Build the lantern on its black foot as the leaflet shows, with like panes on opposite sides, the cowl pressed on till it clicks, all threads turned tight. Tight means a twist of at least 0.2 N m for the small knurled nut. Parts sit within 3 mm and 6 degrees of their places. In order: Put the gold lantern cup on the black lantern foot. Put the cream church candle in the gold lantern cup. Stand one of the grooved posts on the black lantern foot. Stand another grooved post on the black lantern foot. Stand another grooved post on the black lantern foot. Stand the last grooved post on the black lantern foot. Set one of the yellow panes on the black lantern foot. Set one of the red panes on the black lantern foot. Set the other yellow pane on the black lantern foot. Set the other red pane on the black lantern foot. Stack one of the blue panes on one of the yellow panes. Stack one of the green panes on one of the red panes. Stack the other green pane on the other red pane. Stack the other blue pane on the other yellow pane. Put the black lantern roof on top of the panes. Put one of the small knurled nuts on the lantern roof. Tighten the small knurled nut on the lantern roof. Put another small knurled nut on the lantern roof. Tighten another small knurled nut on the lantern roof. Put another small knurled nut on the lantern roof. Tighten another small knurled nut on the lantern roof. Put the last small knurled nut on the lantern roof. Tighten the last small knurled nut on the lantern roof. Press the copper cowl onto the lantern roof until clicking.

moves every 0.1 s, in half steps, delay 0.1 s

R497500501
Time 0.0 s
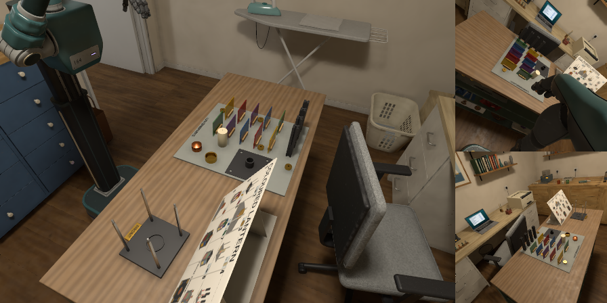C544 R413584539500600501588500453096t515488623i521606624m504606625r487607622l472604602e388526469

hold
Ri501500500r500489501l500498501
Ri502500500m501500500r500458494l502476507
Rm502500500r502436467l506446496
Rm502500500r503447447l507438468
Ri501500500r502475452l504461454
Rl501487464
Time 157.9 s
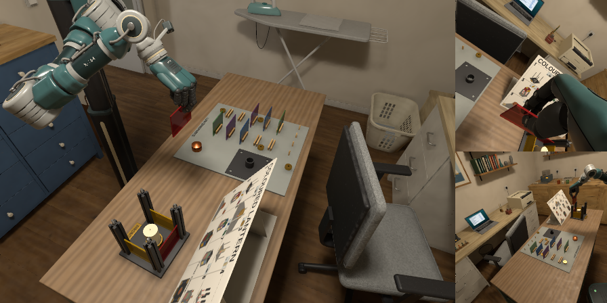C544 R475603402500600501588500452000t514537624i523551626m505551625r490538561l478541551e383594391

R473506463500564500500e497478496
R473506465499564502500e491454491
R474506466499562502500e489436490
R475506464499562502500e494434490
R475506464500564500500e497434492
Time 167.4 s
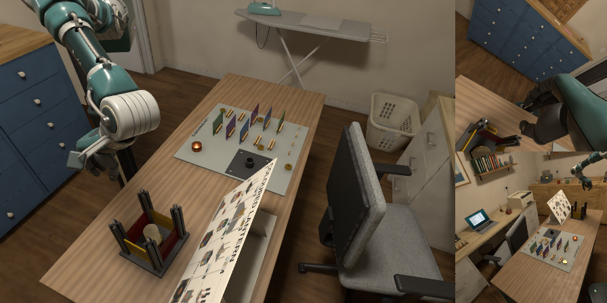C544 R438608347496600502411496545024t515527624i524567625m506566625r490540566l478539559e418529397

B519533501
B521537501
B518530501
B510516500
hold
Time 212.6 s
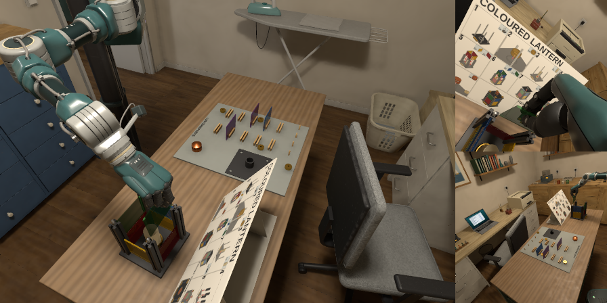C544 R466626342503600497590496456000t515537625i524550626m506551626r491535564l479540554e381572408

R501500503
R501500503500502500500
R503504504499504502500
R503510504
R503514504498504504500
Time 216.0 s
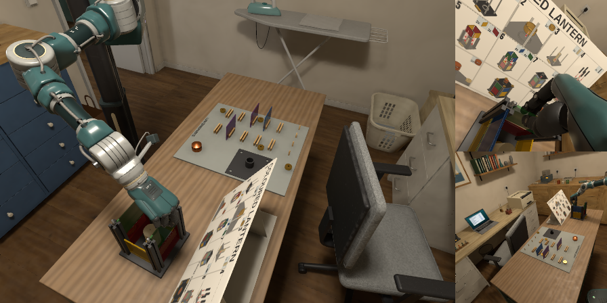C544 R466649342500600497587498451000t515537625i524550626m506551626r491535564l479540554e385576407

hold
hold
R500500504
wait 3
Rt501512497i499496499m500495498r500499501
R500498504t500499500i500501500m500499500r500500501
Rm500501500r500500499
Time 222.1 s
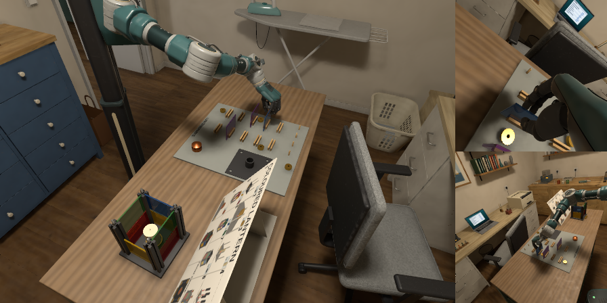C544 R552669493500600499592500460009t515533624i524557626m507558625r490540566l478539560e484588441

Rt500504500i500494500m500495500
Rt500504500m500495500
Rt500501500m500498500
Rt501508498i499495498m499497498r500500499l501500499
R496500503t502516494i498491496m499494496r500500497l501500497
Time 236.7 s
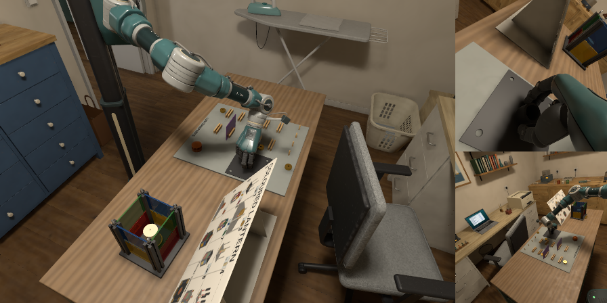C544 R528680425500600499460499408034t515521624i524569626m506571625r490540566l479539560e472587427

Rt500504500i500499499m500496500
Rt500504500i499500499m500496500
Rt500499500i499498499m500501500
Rt501509498i499492499m500496498r500500499l500500499
R499498502t502517495i499487497m500491496r500500497l500500497
Rt502520495l501500497
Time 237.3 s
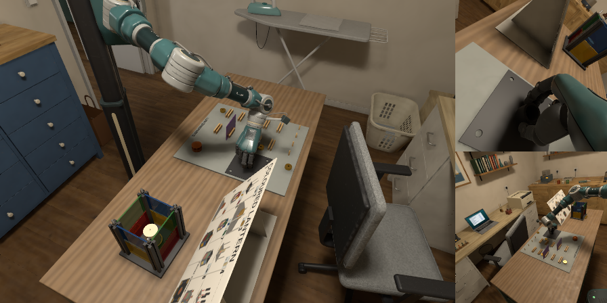C544 R528680425500600499460499408029t515524624i524567625m506569625r490540566l479539560e472587427

Ri498488497m500491498r500500497
Rt502520495r500500497l501501497
Rr500496500
Rm499491497
hold
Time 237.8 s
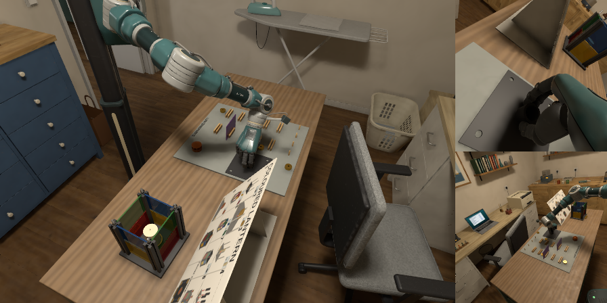C544 R528680425500600499460499408026t515526624i524565626m506567625r490539562l479540555e472587427

Rr500498502
Rr500498502
Rr500498502
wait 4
R496486503
R496468503
R497436501
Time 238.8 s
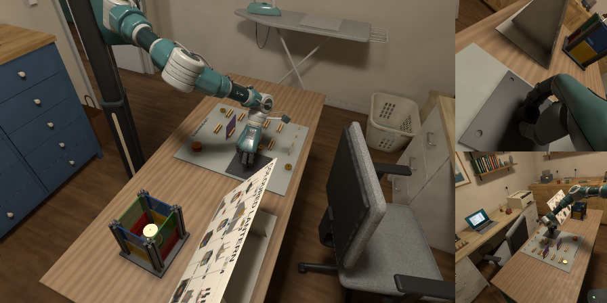C544 R528679425500600499460499408026t515526624i524565626m505567625r490534566l480540554e472587427

R497410501
R496386498e479452474
R490378493e475450473
R477380478
R459392460
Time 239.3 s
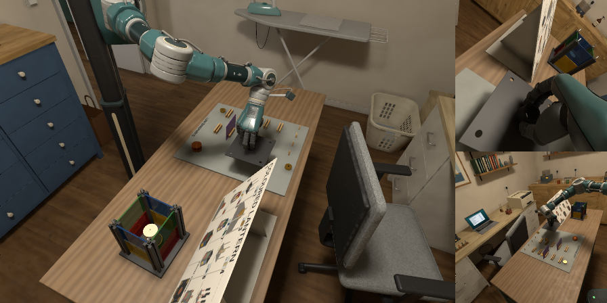C544 R527653424500600500460500408026t515526624i524565626m505567625r490534566l480540554e466576420

R439416437500502500500
R424444422
R415468413
R414480412498502499500
R414486412
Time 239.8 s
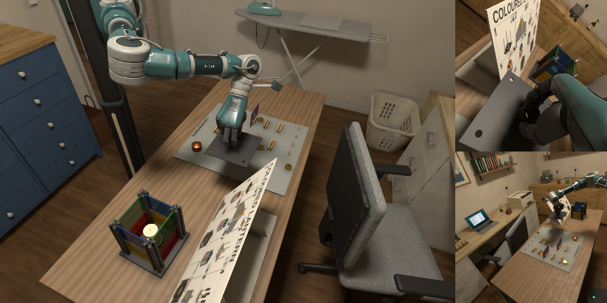C544 R508636404500600500459500409026t515526624i524565626m505567625r490534566l480540554e443571407

R414488412
R412488411
R412486411499502502500e403510494
R412486411e409516501
R414488410e414510503
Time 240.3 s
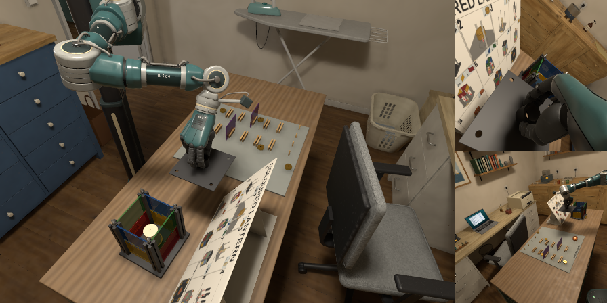C544 R485634380500600500458500409026t515526624i524565626m505567625r490534566l480540554e416572402

R414488412498502499500e419502508
R412488411e429502510
R414486410e437502512
R415488413500502500500e447504512
R424498423e462504510
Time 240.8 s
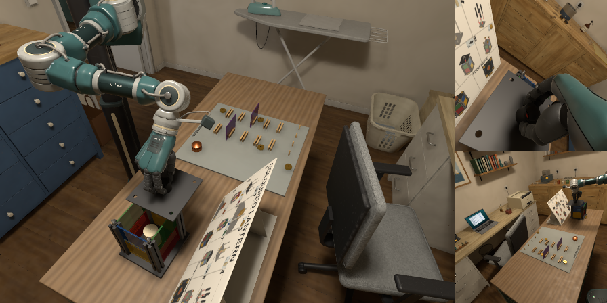C544 R460631353500600500457500410026t515526624i524565626m505567625r490534566l480540554e392574405

R441508438e474500508
R467520467
R489524490
R501514503
hold
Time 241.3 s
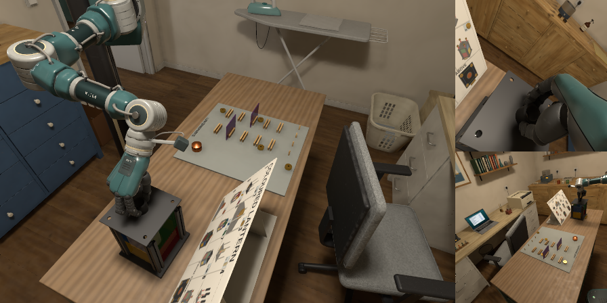C544 R451636344500600500456500410026t515526624i524565626m505567625r490534566l480540554e388574406

hold
R501498503
hold
R503502504
R504506506499500502500
R504508506
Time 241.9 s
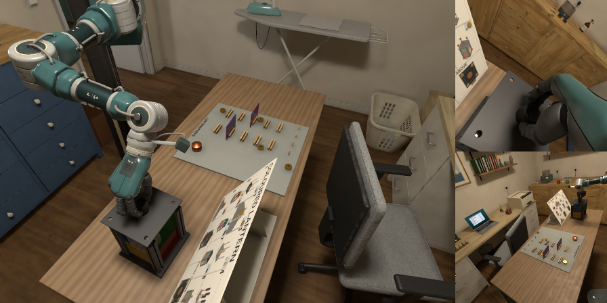C544 R452636344500600500456500410026t515526624i524565626m505567625r490534566l480540554e389574406

R502510505
R499510502
R499506502
hold
R500498504
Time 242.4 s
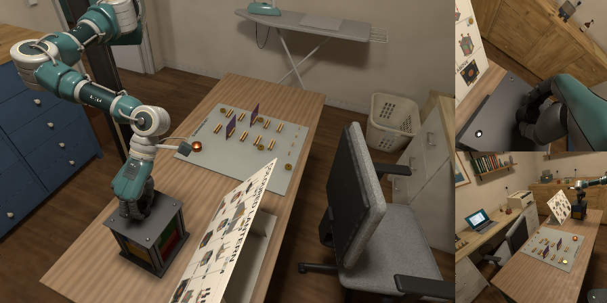C544 R452639344499600500456499410026t515526624i524565626m505567625r490534566l480540554e390574405

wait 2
R499498502
hold
R501500503
R500506504
R498510504
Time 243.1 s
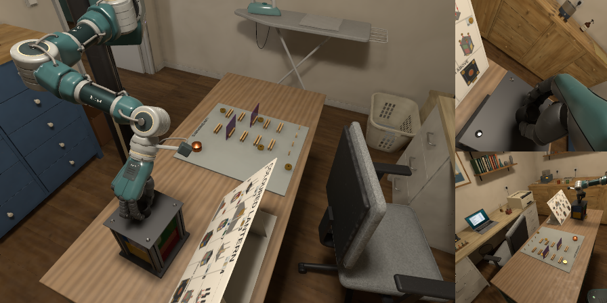C544 R452640344499600500456499410026t515526624i524565626m505567625r490534566l480540554e390574405

R499512502
R499508502
hold
hold
R499500502t502518496i498491498r500499501
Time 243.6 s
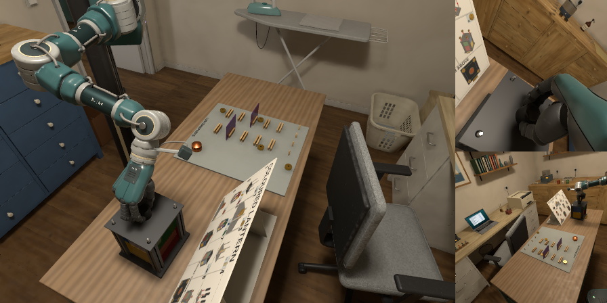C544 R452642344499600499456499410026t515525624i524566626m505567625r490533566l480540554e390574405

Rt501507500i499503502m500490492
Rt500488503i498520503m500480477r500501501l500500501
Rt500472501i497533500m500477461r500504500l500499503
Rt499467498i495534497m502482459r500505501l499499504
Rt500474496i495522495m504487465r500503500l500500502
Ri494510497r500502500l500500502
Rm500499494r500502500l500500502
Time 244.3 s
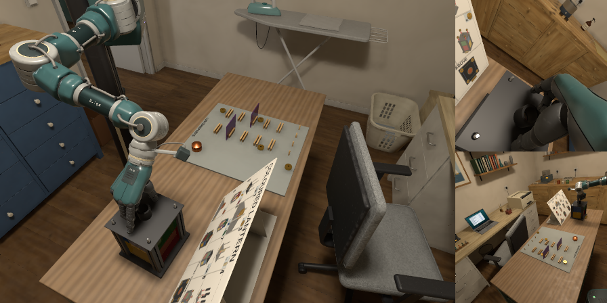C544 R451642344499600500456499410065t515493625i519601626m506545581r490538567l479539558e390574405

Ri498502499
Rm500500499
Rr500501499
hold
R500494504t500503501i500490502
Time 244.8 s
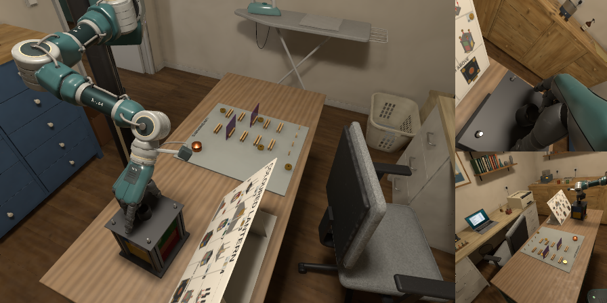C544 R452642344499600500456499410072t515488623i515606624m506544575r491540567l479539560e390574405

R500482504t500509501i500485502
R502464505t500511501i500484501
R506440510t500512500i500488500
R516426523t500511500i500489500
R536432546t500512500i500489500e515502496
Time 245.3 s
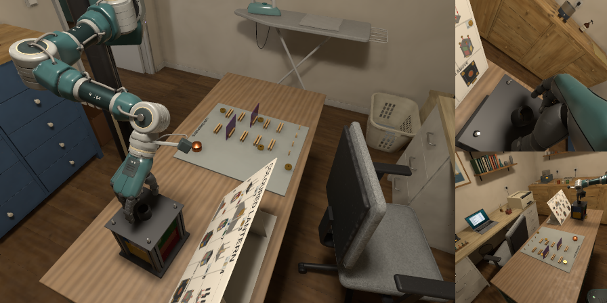C544 R452635345499600500456499410052t515499624i515588625m506544574r491540566l479539560e389573405

R556456569t500513500i500495500
R571492583t500506500i500499500
R576524592500502500500t500507500i500491499m500500499r499500499l500500499
R577540594t500501500i500498500m501500500r499500500l500500499
R577544594t500503500i500496500m501500500
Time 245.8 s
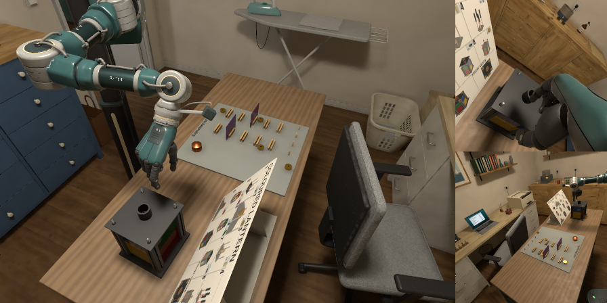C544 R467628363499600499456499410033t515513624i515579625m506544574r490540566l479539560e397573403

R577546594t500501500i500503500m500500501l500500501e584502491
R577546594i500502500
R575544594
R575544594503502499500
R575544594
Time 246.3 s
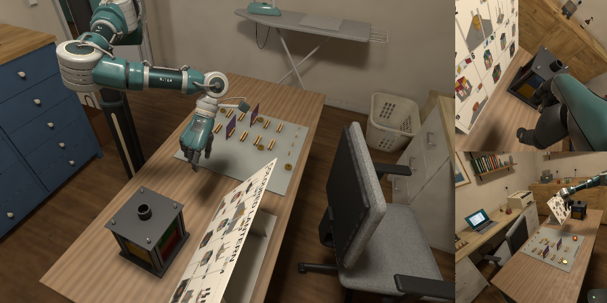C544 R488640387499600499455499410030t515516624i515577625m506544575r490540566l478539560e420572402

R575546594
R575544594
R573544593e607508540
R573544593e607508549
R573544593e603514558
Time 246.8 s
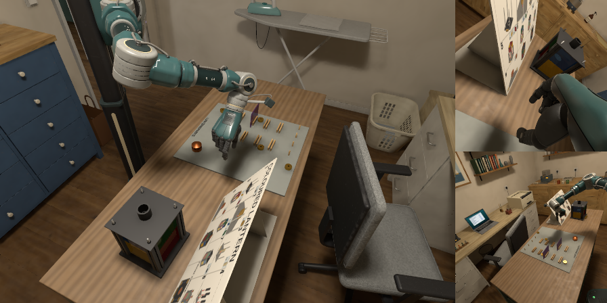C544 R509653412499600499455499411030t515516624i515578625m506544575r490540566l478539560e449573409

R573542593501502498500
R573544593
R573544593
R569544591500500500500
R561544580
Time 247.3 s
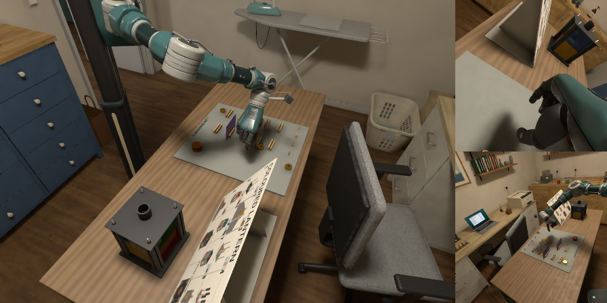C544 R530665436500600500454500411030t515516624i515578625m506544575r490540566l478539560e475580428

R546544562
R524538534501500498500
R506528510
R498514499
hold
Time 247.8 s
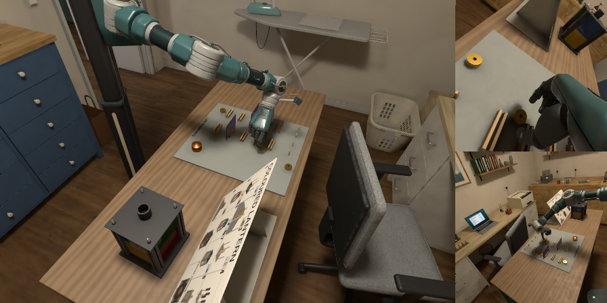C544 R541676449500600500453499412030t515516624i515578625m506544575r490540566l478539560e485588444

R498498504
hold
hold
R497510501t500501500i500499500
R497520501t500505500i500495500
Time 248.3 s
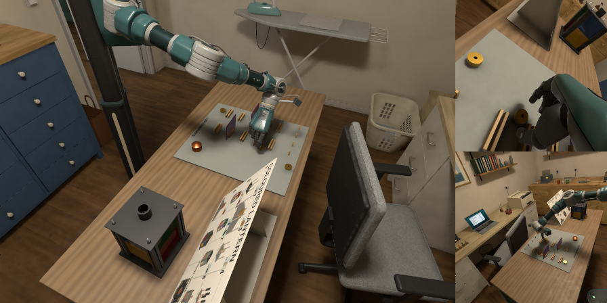C544 R541676449500600500454500411030t515516624i515578625m506544575r490540566l478539560e485589444

R497526501502502501500
R497524501t500505500i500495500
R497514501t500504500i500495500
R496504503t500504500
Rt500504500i500495500
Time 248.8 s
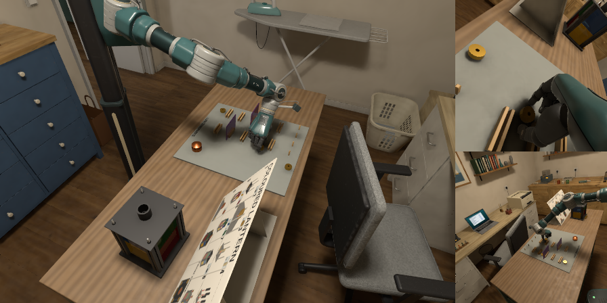C544 R541682449500600501453500412022t515521624i515572625m506544575r490540566l478539560e486592446

R497498501t500504500i500495500
Rt500505500i500495500
Rt500505500i500495500
Rt500505500i500495500
Rt500503499i500497499m500500499
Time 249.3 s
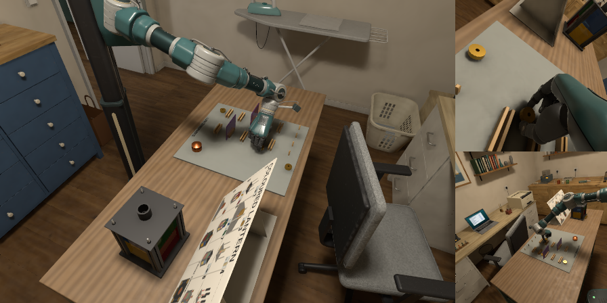C544 R541682449500600501453500412013t515527625i515566626m506544575r490540566l478539560e486592446

Rt500509497i501490497m500500497r500500498l500500498
Rt501515495i502484494r500500497l501500497
Rt502517495i503484495m500500497
Rt502517495i503484495m500500497r500500497l501501497
Rm500500497r500497499
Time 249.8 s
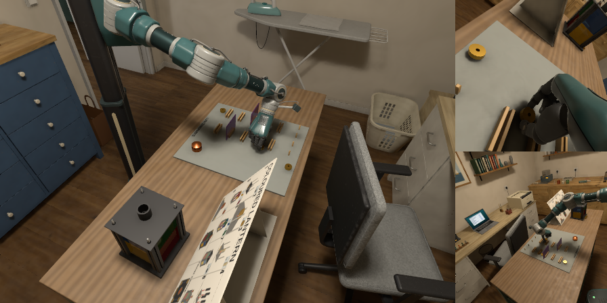C544 R541682449500600501453500412010t515528624i515564625m506544572r490540564l479539557e486592446

hold
hold
Rr500498501
hold
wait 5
R497486501
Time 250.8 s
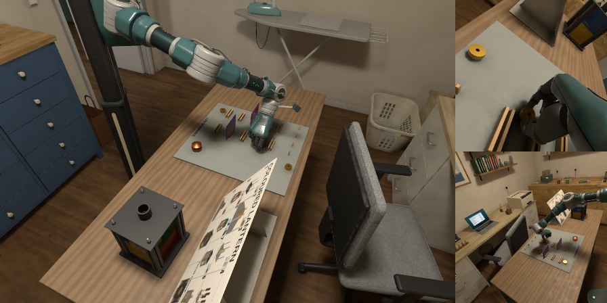C544 R541682449500600501453500412010t514529624i516564625m506544569r490536564l479540555e486592446

R496470500
R486448489498498499500
R471434473
R449436449500498500500e454454425
R429448430500496500500e437456414
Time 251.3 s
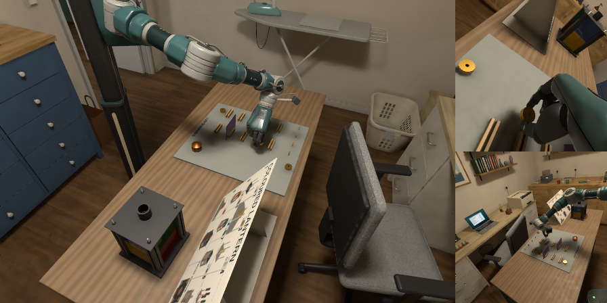C544 R537671445500600500454500411010t514529624i516564625m506544569r490536564l479540555e483587439

R417456418500496500500e423462412
R415458417500496500500
R417460418500496500500
R417460418499494502500
R418458416
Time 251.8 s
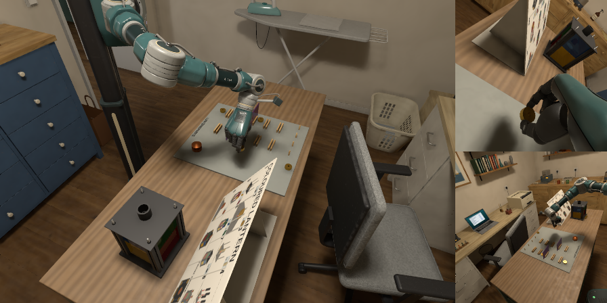C544 R515660423501600500457501410010t514529624i516564625m506544569r490536564l479540555e461577416

R418458416500496500500
R417460418500496500500
R415460417500496500500
R418460416500496500500
R418460416497496501500
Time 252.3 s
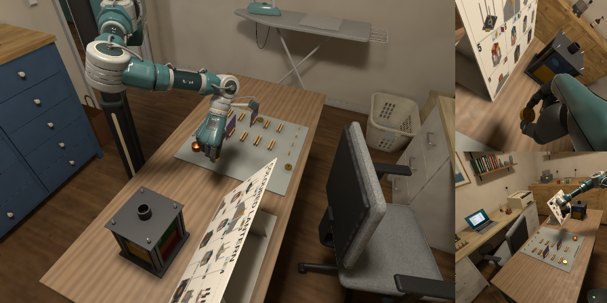C544 R493650400500600501461501408010t514529624i516564625m506544569r490536564l479540555e431573403

R417460418497496501500e388502497
R415460417500496500500e392506504
R415460417500496500500e395504510
R417460418499494502500e406500515
R417460418
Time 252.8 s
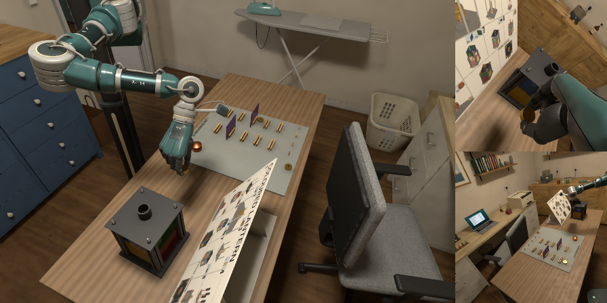C544 R471639377500600501465501406010t514529624i516564625m506544569r490536564l479540555e401573403

R418460416498496499500
R418460416498496499500
R420460417498496499500
R420460417500496500500e453496520
R421466420499496502500e460500519
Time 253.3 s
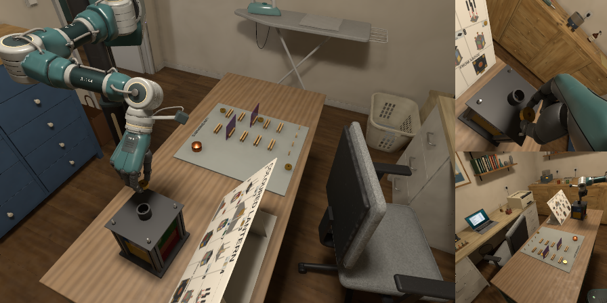C544 R449629354500600501469501405010t514529624i516564625m506544569r490536564l479540555e380572409

R430490429498496499500
R443516439498496499500
R463540462
R482554482
R495550496
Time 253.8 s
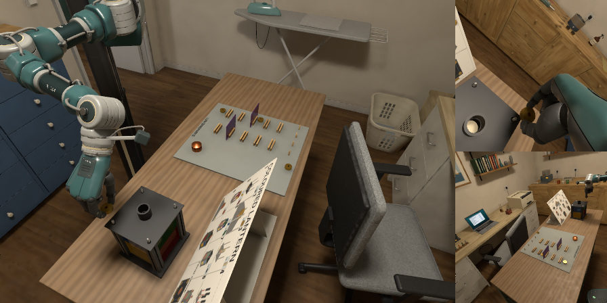C544 R433632338500600501472501404010t514529624i516564625m506544569r490536564l479540555e373572412

R502534501
R503516504
hold
hold
hold
hold
